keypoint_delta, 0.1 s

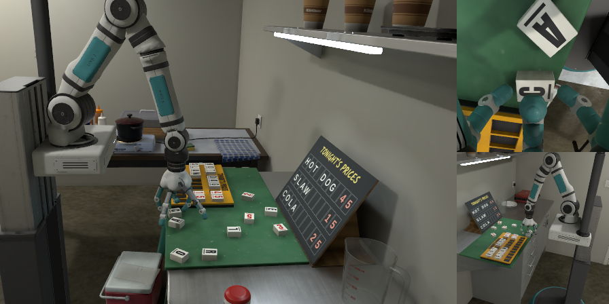R -146 616 1175, 0 100 0, -84 0 54, 102, tips 0 -119 127, 112 -36 129, 22 30 147, 13 -17 93, -31 -10 146. Base. Camera 653, 2 32 95, 100 -5 0

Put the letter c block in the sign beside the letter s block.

R499502501505499497497500502t500501500i500500500m501501500r500501500l500500500 B500500500
